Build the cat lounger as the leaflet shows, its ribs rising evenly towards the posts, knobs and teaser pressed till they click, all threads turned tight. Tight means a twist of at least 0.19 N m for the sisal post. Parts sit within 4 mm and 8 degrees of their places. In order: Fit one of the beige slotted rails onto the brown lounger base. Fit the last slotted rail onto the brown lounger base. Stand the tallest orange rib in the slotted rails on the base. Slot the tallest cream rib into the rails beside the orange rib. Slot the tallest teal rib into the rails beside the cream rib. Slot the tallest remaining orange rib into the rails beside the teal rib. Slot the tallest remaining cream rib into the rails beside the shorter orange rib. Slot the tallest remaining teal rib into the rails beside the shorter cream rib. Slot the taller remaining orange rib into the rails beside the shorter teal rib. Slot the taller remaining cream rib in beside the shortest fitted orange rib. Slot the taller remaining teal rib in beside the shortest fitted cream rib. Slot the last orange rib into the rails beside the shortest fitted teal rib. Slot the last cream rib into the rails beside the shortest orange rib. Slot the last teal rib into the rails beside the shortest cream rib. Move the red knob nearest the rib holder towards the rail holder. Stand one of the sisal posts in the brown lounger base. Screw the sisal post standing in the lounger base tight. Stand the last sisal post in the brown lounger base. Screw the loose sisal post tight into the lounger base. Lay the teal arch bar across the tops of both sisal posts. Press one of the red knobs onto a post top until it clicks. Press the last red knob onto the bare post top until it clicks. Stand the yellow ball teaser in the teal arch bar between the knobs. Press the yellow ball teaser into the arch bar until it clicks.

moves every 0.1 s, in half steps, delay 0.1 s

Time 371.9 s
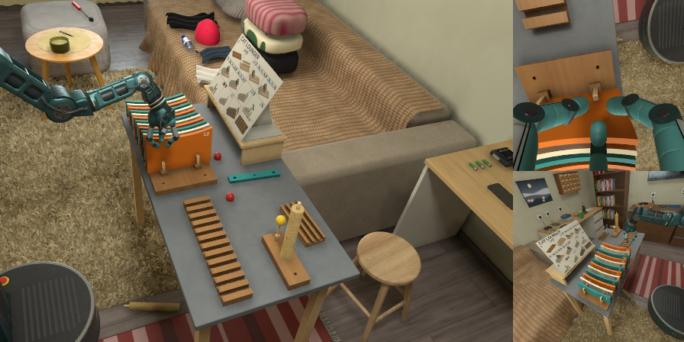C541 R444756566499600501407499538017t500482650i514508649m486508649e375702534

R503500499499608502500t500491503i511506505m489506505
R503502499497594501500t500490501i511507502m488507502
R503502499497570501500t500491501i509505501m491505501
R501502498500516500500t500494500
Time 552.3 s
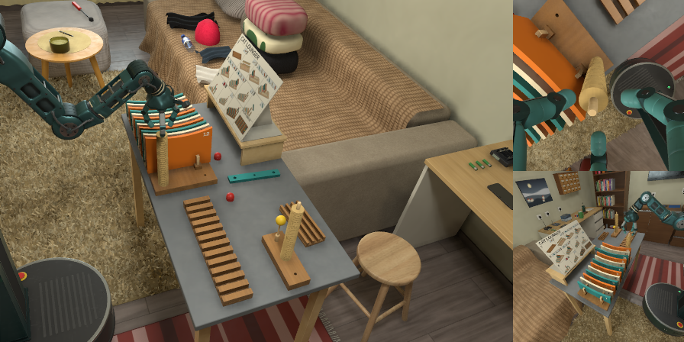C541 R445736563500600500428500431056t500464652i531518652m469518652e380713526

R533482424497492501500
R542496420499492502500
R545510427498492503500
R538514443496492502500
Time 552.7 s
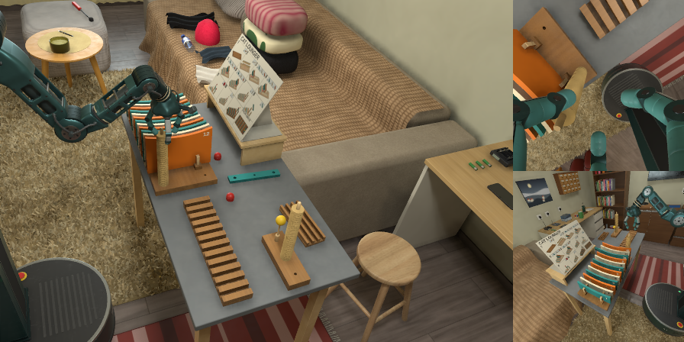C541 R452733548499600499431499428056t500464652i532518652m469518652e386711521

R524512463497494501500
R513508482
hold
R501502498
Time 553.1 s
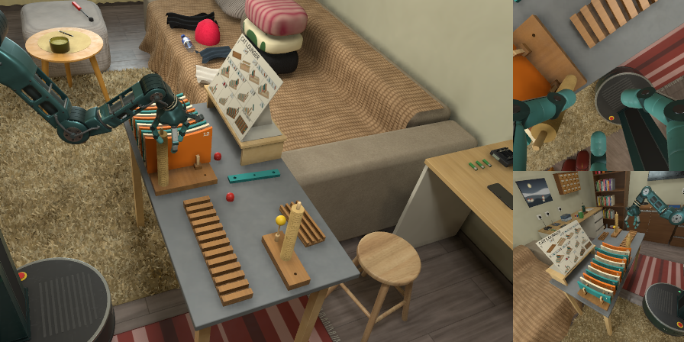C541 R456734542498600498434497425056t500464652i532518652m469518652e389710518

hold
B499500500
B490500500
B476500500
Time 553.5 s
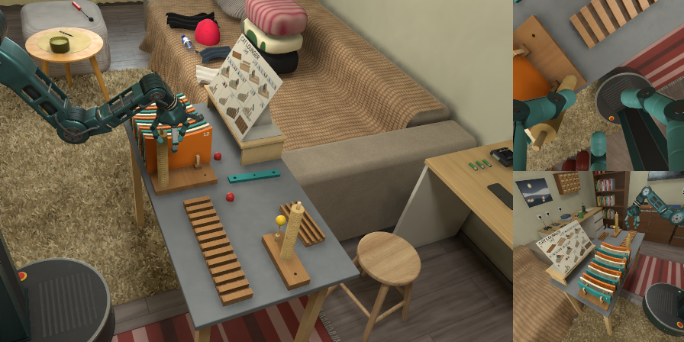C541 R456735542498600498434497425056t500464652i532518652m469518652e389710518

B462500501
B456500503
B461500503
B475500503
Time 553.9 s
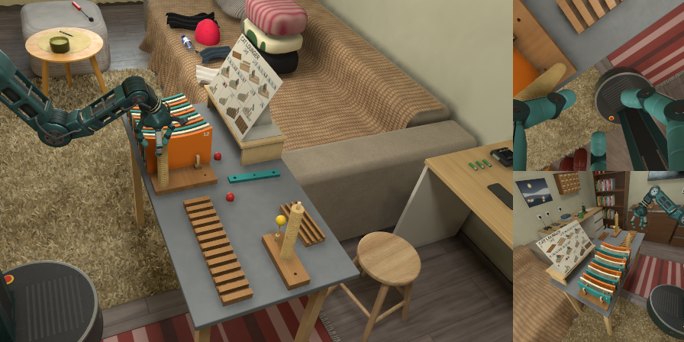C541 R442734535498600498433497425056t500464652i532518652m469518652e377710513

B491500498
B500500487
B502500471
R511512532 B501500456
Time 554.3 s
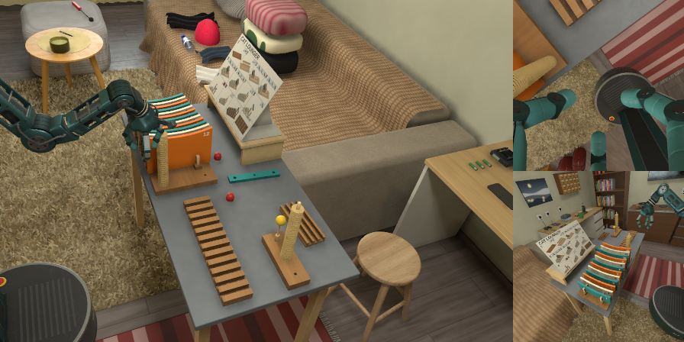C541 R438734527498600499432499426056t500464652i532518652m469518652e372709512

B500500445
B500500435
B500500428
R510506494 B500500423
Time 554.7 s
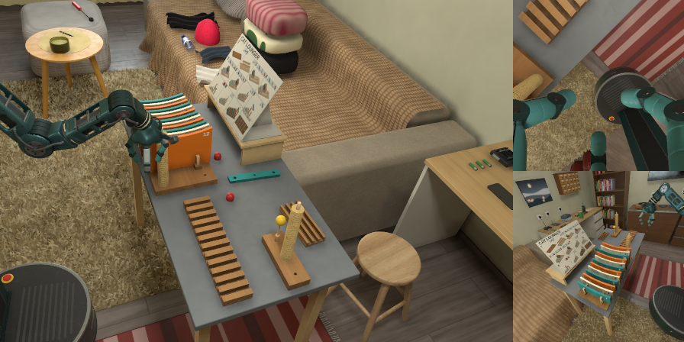C541 R442734511498600497422497438056t500464652i532518652m469518652e374709505

B500500421
B500500422
R493498484 B501500426
B500500432
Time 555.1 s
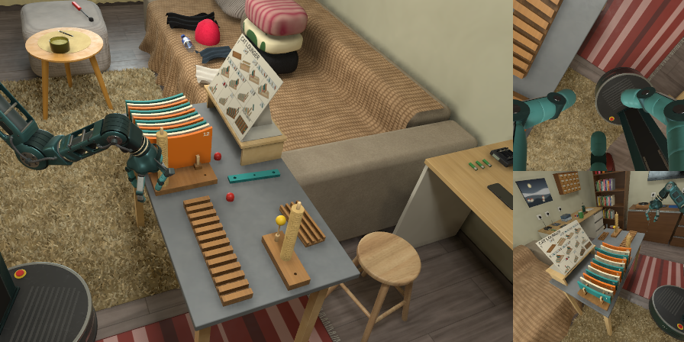C541 R445735482497600498410496457056t500464652i532518652m469518652e374709488

B500500440
R489500480 B500500451
B501500464
R484498479 B500500478
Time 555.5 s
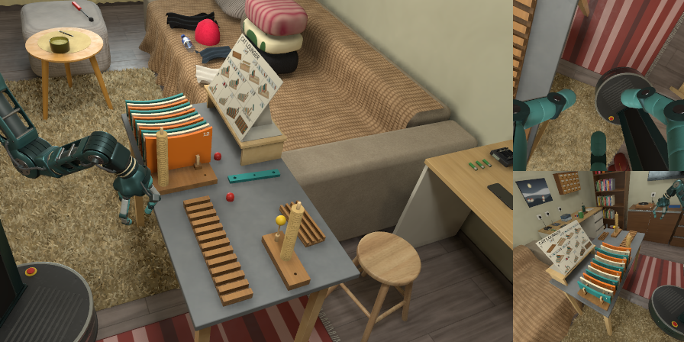C541 R441735461497600498404496472056t500464652i532518652m469518652e369710475

R482496483 B501500493
B507500505
B516500514
B527501521
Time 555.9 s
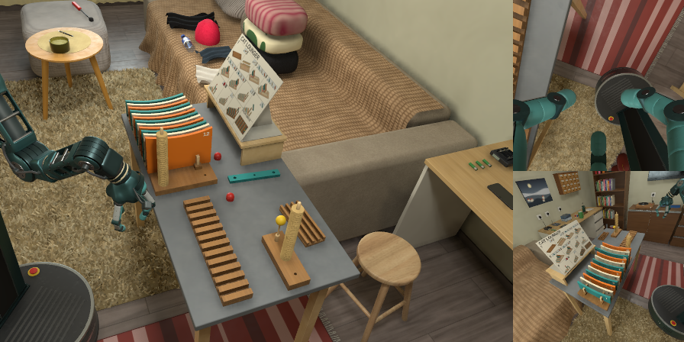C541 R439734456498600499403498474056t500464652i532518652m469518652e368711471

R516510505 B537501527
B547501533
R527512521 B554502539
B561503546
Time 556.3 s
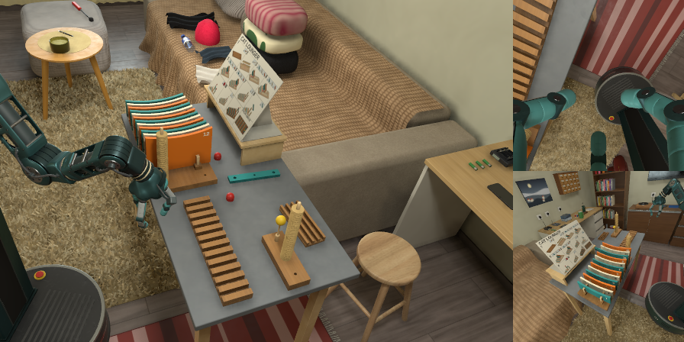C541 R455733462499600500406499466056t500464652i532518652m469518652e386710476

R529514538 B567503552
B571503553
B572503553
B571504554
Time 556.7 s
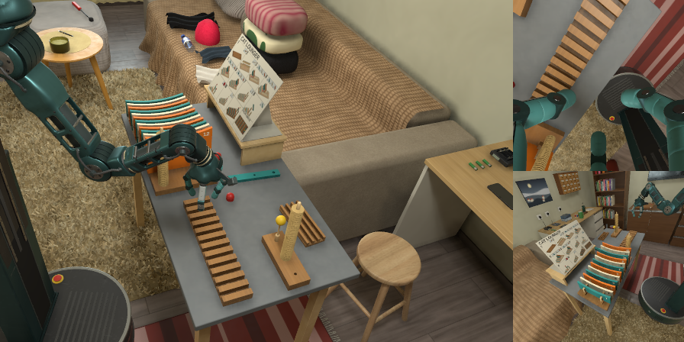C541 R491736486497600498412496452056t500464652i532518652m469518652e414710486

B570504554
B567503550
B563503545
B557502542
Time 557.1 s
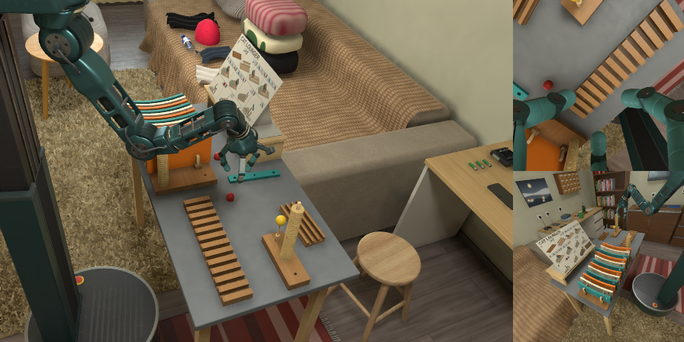C541 R515734513499600497420497440056t500464652i532518652m469518652e444709495

B550502537
B541501530
B532501525
B521501516
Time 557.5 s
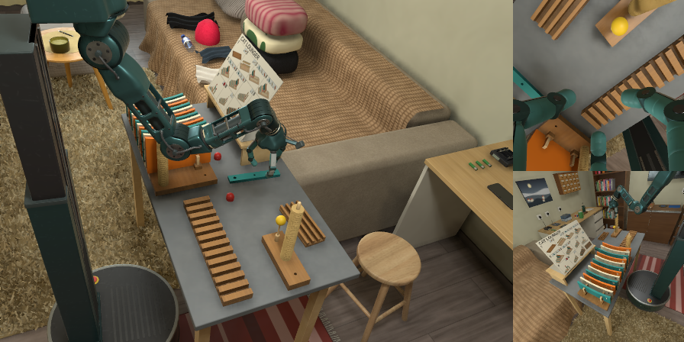C541 R536735525497600499427497432056t500464652i532518652m469518652e465709506

R490498506 B511501509
hold
hold
hold
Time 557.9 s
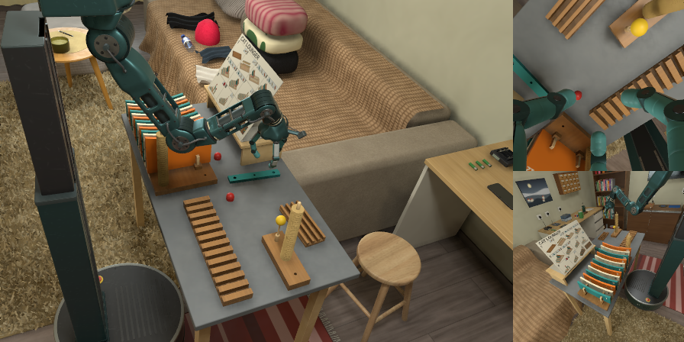C541 R537734532498600497428497431056t500464652i532518652m469518652e470709510

hold
hold
hold
hold
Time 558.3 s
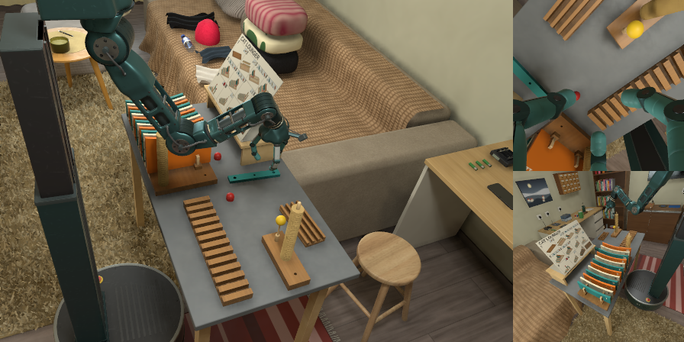C541 R537734531498600498428497430056t500464652i532518652m469518652e470709509

hold
hold
hold
R507496483500500500500 B500500500
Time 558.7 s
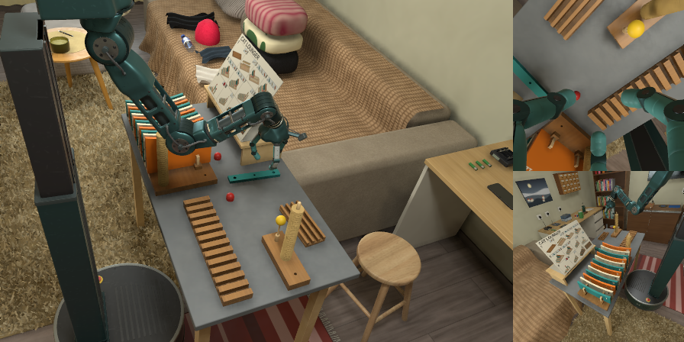C541 R537734531498600498428498430056t500464652i532518652m469518652e470709509

R515490470
R532480442501500498500
R543476419
R551472402
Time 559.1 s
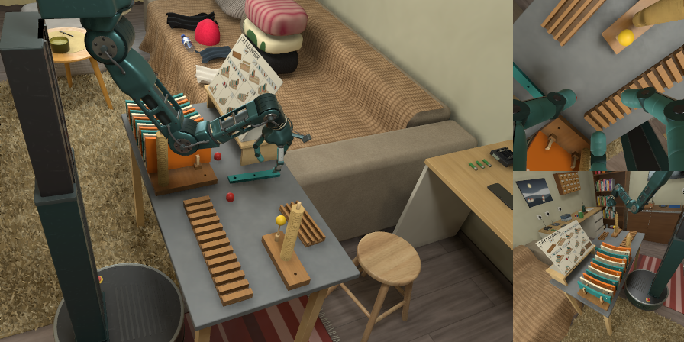C541 R541731523499600499428499430056t500464652i532518652m469518652e473707507

R554474400500502500500
R556484401501502498500
R555498402
R552520408
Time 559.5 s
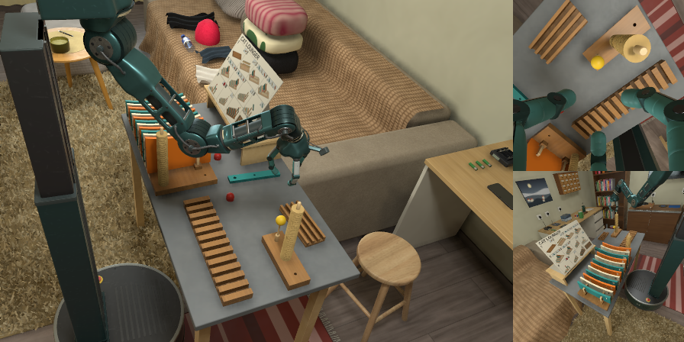C541 R551726503500600500427500431056t500464652i532518652m469518652e482700497

R549540417500500500500
R541546438
R529540462
R517526482
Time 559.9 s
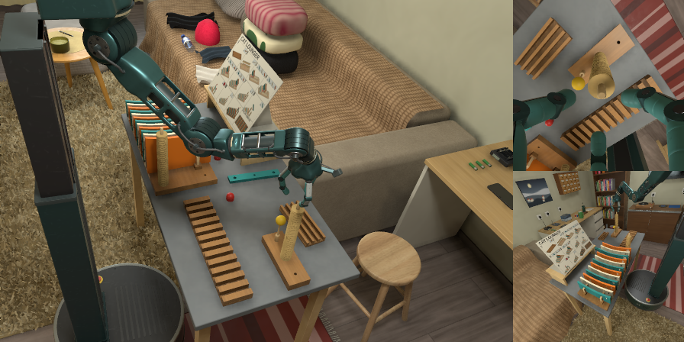C541 R559732488500600500427500432056t500464652i532518652m469518652e487692488

hold
hold
hold
hold
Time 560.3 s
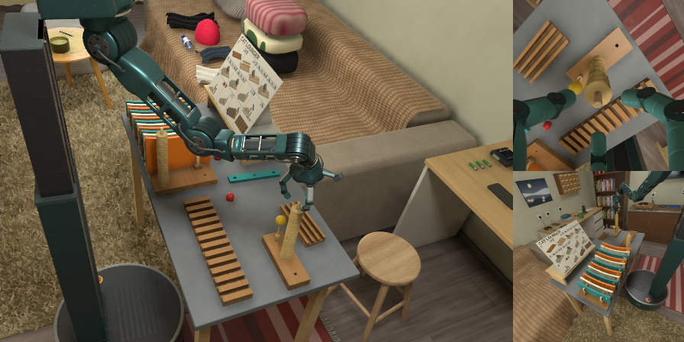C541 R559734487500600500427500431056t500464652i532518652m469518652e488691487

hold
R509508496
R509508496
R509506496
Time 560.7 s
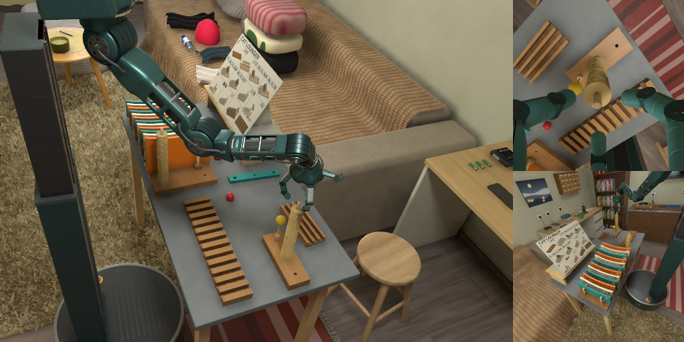C541 R560734487500600500427500431056t500464652i532518652m469518652e488691487

hold
hold
hold
R509520496
R509536496
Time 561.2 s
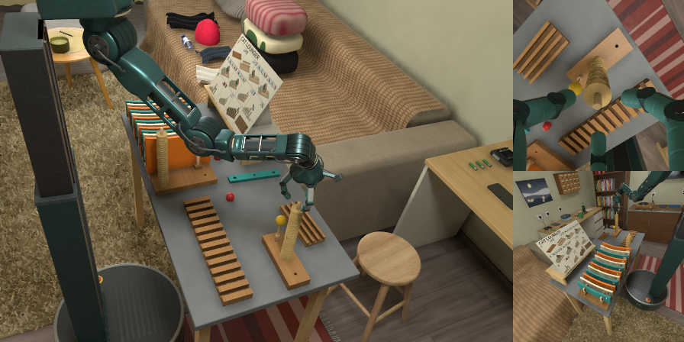C541 R560734487500600500427500431056t500464652i532518652m469518652e488691487

R508550498
R509556496500500500500
R511560497
R509560496
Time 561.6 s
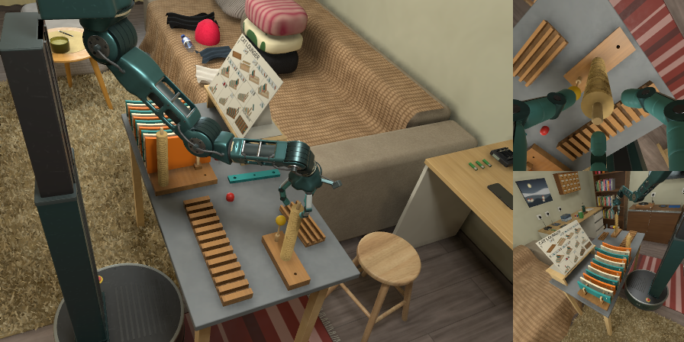C541 R560742487500600500427500432056t500464652i532518652m469518652e487692488

R509558496
R509554496
R512544495
R512536495
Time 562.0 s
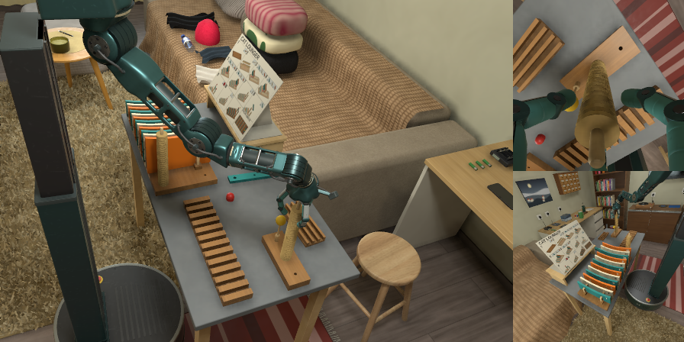C541 R560752487500600500427500432056t500464652i532518652m469518652e487692488

R510524494
hold
hold
Rt500502500i498499500m502499500
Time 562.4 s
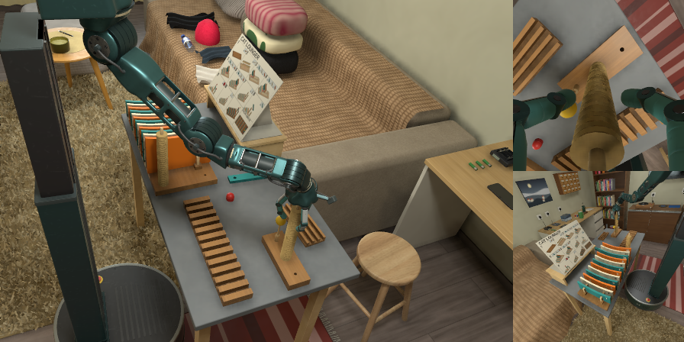C541 R560756487500600500427500432056t500464652i532518652m469518652e487692488

Rt500508500i493496500m506496500
Rt500511500i490494500m510494500
Rt500511500i490494500m510494500
Rt500502500i499499500m501499500
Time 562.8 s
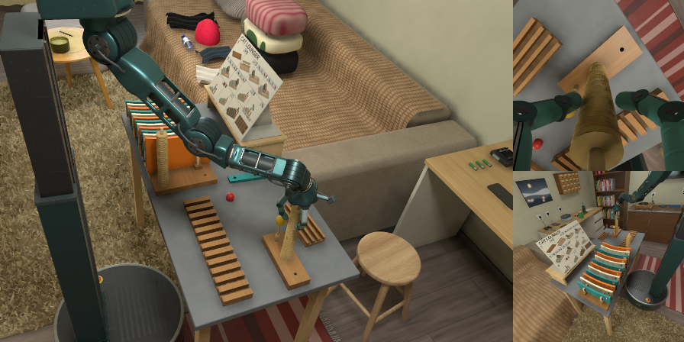C541 R560756487500600500427500432039t500473652i524514652m476514652e487692488

Rt500506497i492495496m508495496
Rt500515493i482490490m518489490
Rt500522489i474485484m527484484
Rt500518492i478487488m523487488
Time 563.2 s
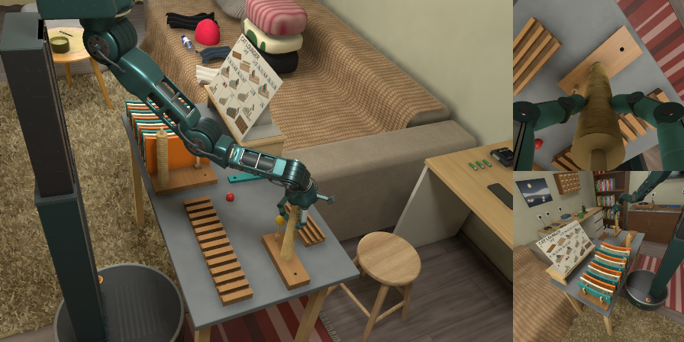C541 R560756487500600500427500432033t500475651i521512651m478513651e487692488

Rt500516493i481489490m520488489
Rm520488490
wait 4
R511504497
hold
hold
R509508496
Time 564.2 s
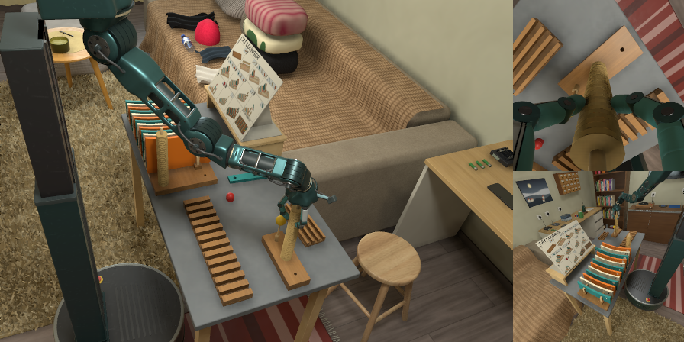C541 R560756487500600500427500432032t500475651i521512651m478513651e487692488

hold
R509504496
R509490496
R509478496
R514472499500498500500
R519470507500496500500t500517492i480489490m522487488
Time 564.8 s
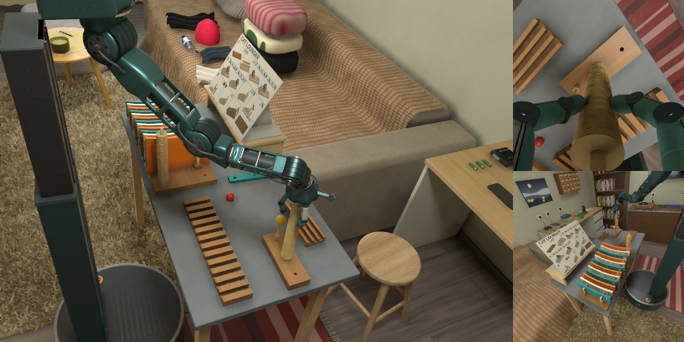C541 R560753487500600500427500432032t500475651i521512651m478513651e487693488

R531460525500490496500t500520491i477487488m524485486
R537454547500484493500t500522489i475485485m527483483
R533450570498476492500t500523489i473485484m528483482
R520452588497470494500m528483482
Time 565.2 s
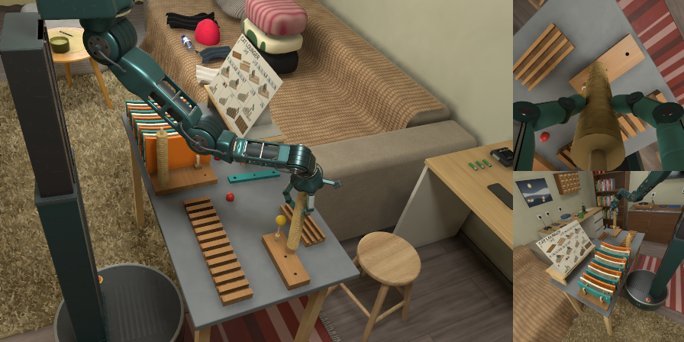C541 R564744493504600500431502427032t500475651i520512651m478513651e489691490

R496464597500466496500m528483482
R474476600501462498500
R453490595501462503500
R440496590501464503500
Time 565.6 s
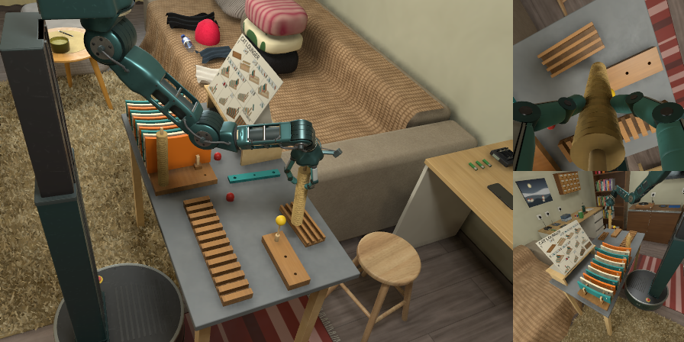C541 R563736513508600500450504413032t500476651i520512651m478513651e488693499

R430502584501466505500
R425502581501466505500
R422504577500468504500
R417506574500470504500
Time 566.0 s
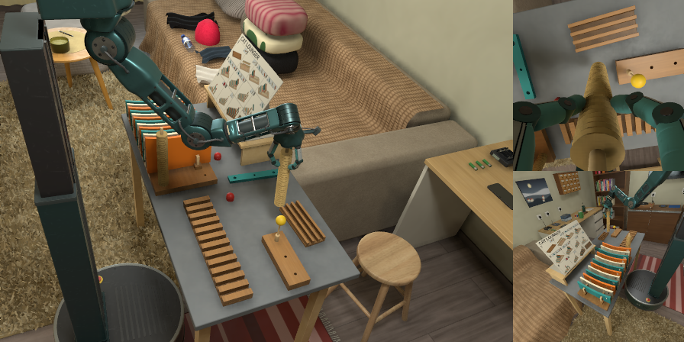C541 R549735531505600502473503404032t500476651i520512651m478513651e481701507

R415508570500470504500t500523488m528482482
R416508569501470505500
R414510568501470505500
R412512567500470504500m528482482
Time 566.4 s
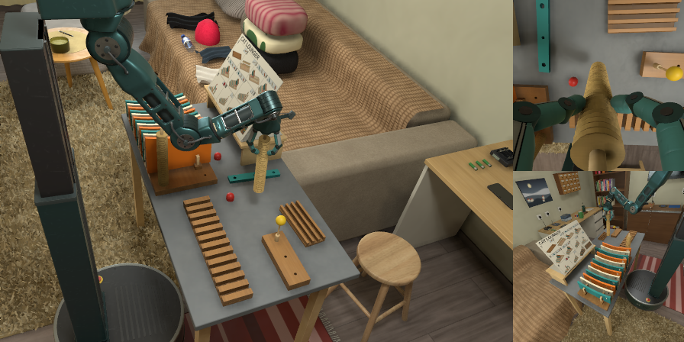C541 R531736547503600502495502400032t500476651i520512651m478513651e472708513

R412516567500470504500m528482482
R413518565500470504500m528482482
R411522564500468504500m528482482
R412524562498468503500m528482482
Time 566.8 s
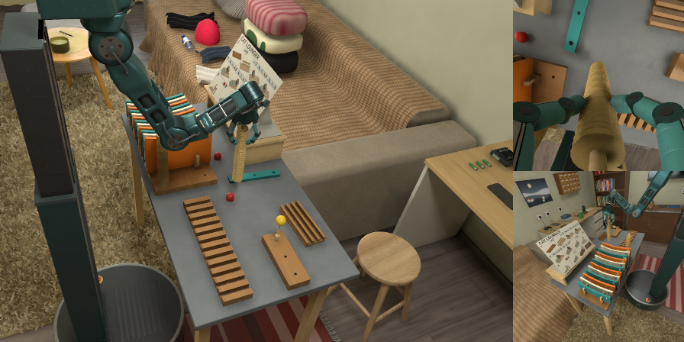C541 R512738561500600502516502401032t500476651i520512651m478513651e462713518

R414530563499466502500m528482482
R418534561499466502500m528482482
R425538556499468502500m528482482
R439538548500472500500m528482482
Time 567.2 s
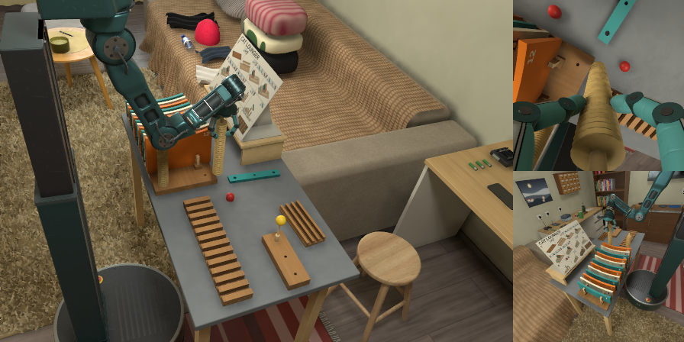C541 R494744575499600500539500408032t500476651i520512651m478513651e452716522

R457536533502478501500m528482482
R475526518502486501500m528482482
R491514507502492501500m528482482
R500506500m528482481
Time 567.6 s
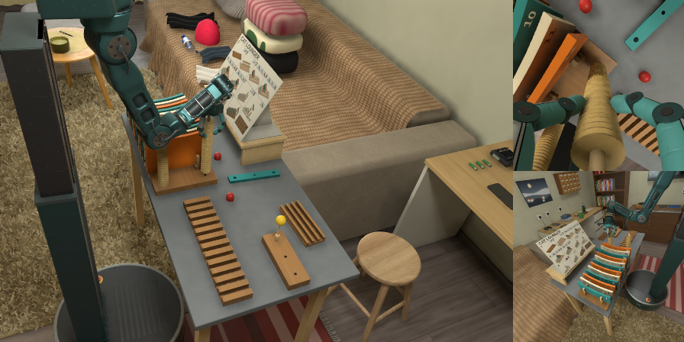C541 R483751583499600500554500416032t500476651i520512651m478513651e447717524

Rm528482481
Rm528482481
Rm528482482
Rm528482482
R504500493m528482482
Rm528482482
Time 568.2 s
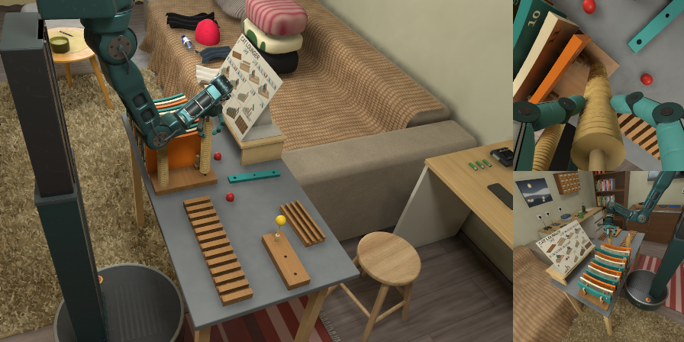C541 R483752584499600500555500416032t500476651i520512651m478513651e447717524

Rm528482482
Rm528482482
Rm528482482
Rm528482482
R503504495m528482482
R504510493498500499500m528482482
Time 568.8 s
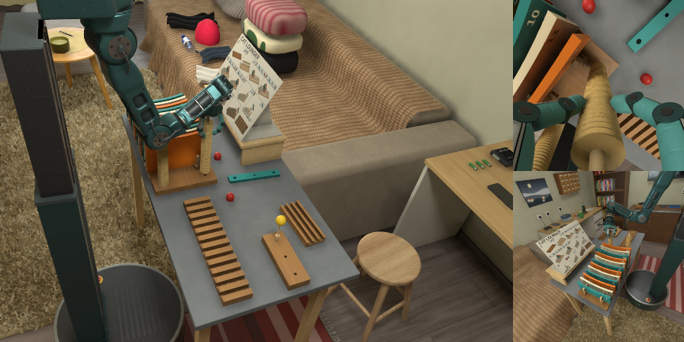C541 R483751583499600500555500416032t500476651i520512651m478513651e447717524

R505516491m528481482
R504516493m528481482
R503516495m528481482
R502514497m528481482
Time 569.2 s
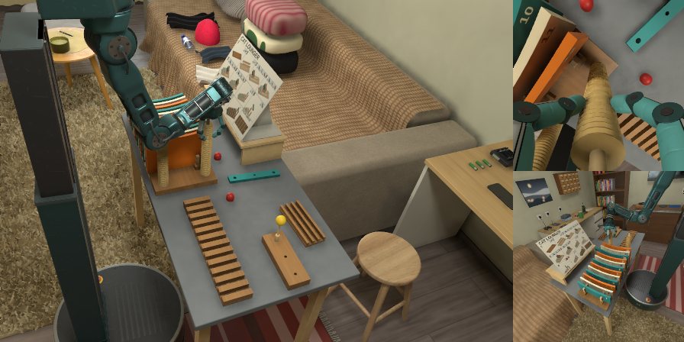C541 R483754583500600499555499416032t500476651i520512651m478512651e446718523

R502510497m528481482
Rm528481482
Rm528481482
Rm528481482
Rm528481482
R502504497500514500500m528481482
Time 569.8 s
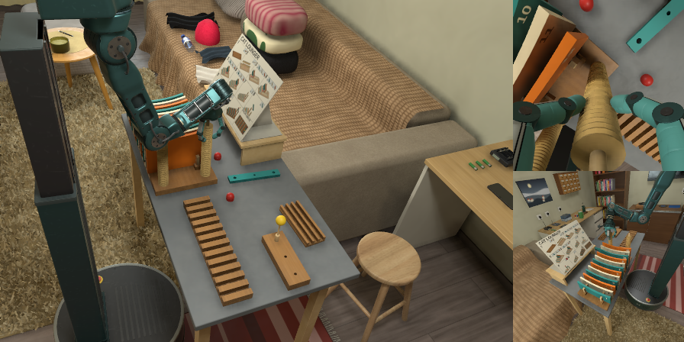C541 R483755583500600499555499416032t500476651i520512651m478513651e446718523

R502504497500536500500m528481482
R503504495500558500500i474485485m528481482
R503504495500576500500m528481482
R502504497500588500500m528481482
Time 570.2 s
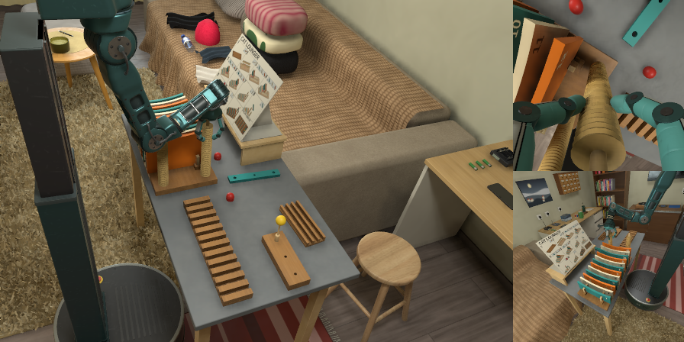C541 R483755583500600499535499406032t500476651i520512651m478513651e443719521

R502504497500592500500m528481482
R503504495502586501500m528481482
R502504497502572501500m528481482
R502504497500550500500m528481482
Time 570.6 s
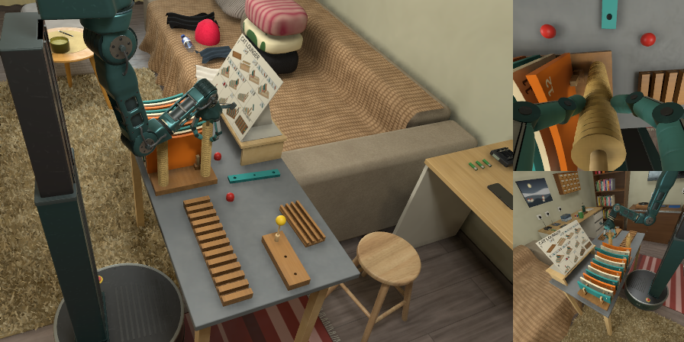C541 R483755583500600499475499403032t500476651i520512651m478513651e436721517

R502502497500524500500m528481482
R502500497500508500500m528481482
R502496497m528481482
R502494497m528481481
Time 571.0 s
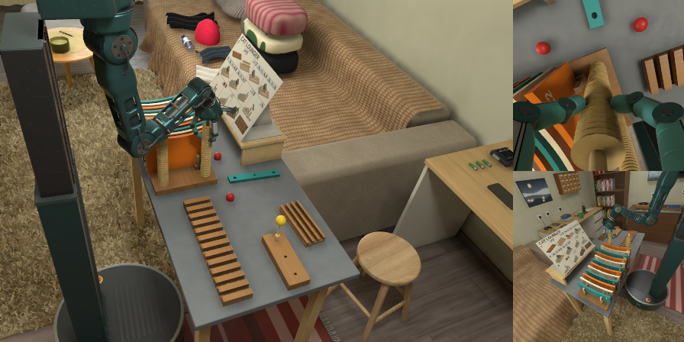C541 R483755583500600500453500412032t500476651i520512651m478512651e434721516

Rm528481481
Rm528481481
Rm528481481
Rm528481481
R502500497t500512495i486492493m515490492
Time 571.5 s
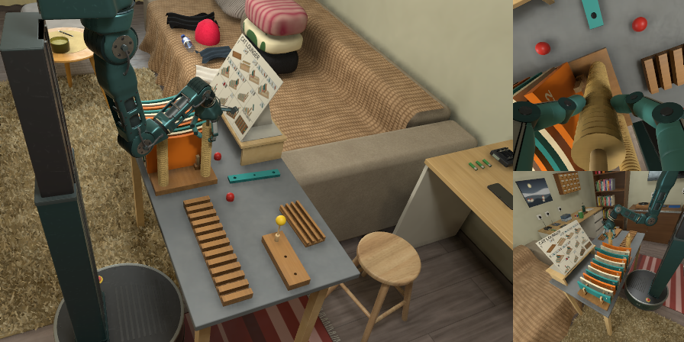C541 R483755583500600499453499412032t500476651i521512651m478512651e434721516

R502504497500498500500t500500501i499500500m501500500
R502506497500482500500t500499500i501500500m499500500
R502506497499456502500t500499500i501501500m499501500
R505506496499426502500t500499499i501500500m499501500
R505504496499402502500t500498499i501501499m498501500
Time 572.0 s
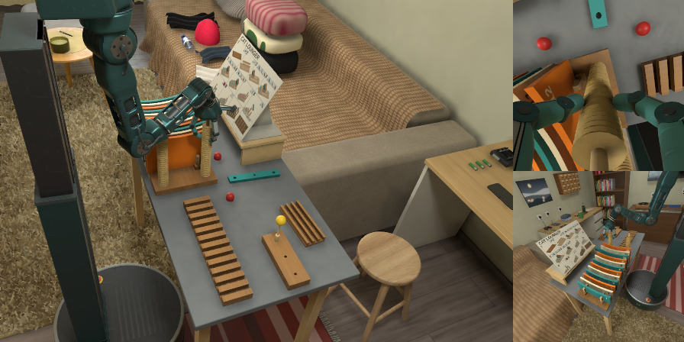C541 R483756583500600499466499406037t500473652i523513652m477513651e435721517

R505504496501388503500t500498501i501500501m502499501
R505502496501384503500t500504500i494497499m505497499
R505502496501392503500t500514495i481489492m517490492
R505500496501408503500t500523490i472484483m527484484
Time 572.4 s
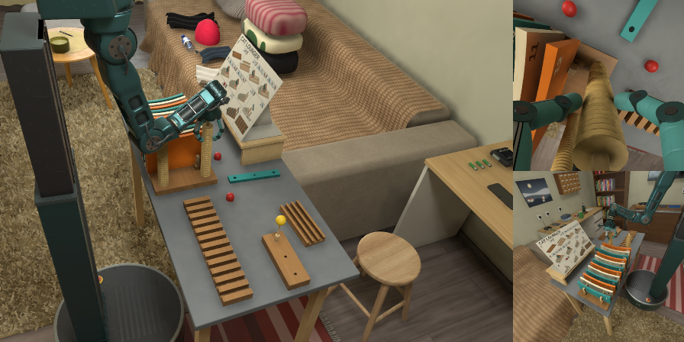C541 R483756583500600499540499408037t500472652i524514652m477513652e443719521

Rt500522489i470483481m528484482
R504500498500514500500
R504500498498568499500
R505500496500600500500
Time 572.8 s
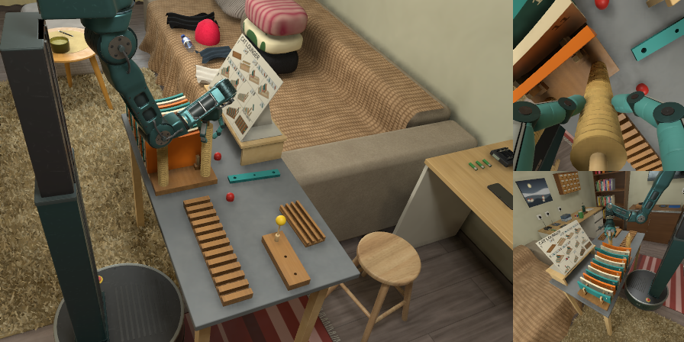C541 R483756583500600499568500427032t500476651i521512651m479512651e447717524

R505500496501614498500
R503500495501618498500
R503500495501608498500t500511496i485491493m515492493
R505500496501592498500t500499500i499500500m501500500
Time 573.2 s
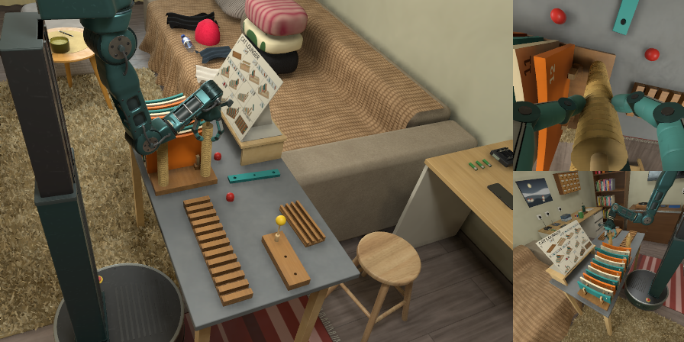C541 R483756583500600499499499400032t500476651i521512651m479512651e438720518

R505500496501548498500i501500500m499500500
R505500496500486500500t500499500i501501500m499501500
R503502495499434502500t500499499i501501499m499501499
R503504495499402502500t500498500i501501500m499501500
